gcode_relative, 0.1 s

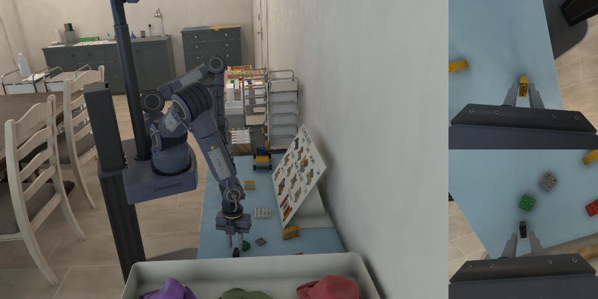R 190 -494 65, 0 0 -100, 82 -57 0, 25. L 321 43 35, 0 0 -100, -73 68 0, 23. Base. Camera -108 -1428 883, 26 87 -42, 94 -32 -7

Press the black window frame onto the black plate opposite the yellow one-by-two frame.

T2 G91 G1 X-0.5 Y-0.2 Z-0.6 A0.1 B0.2 C0.0 S7.6
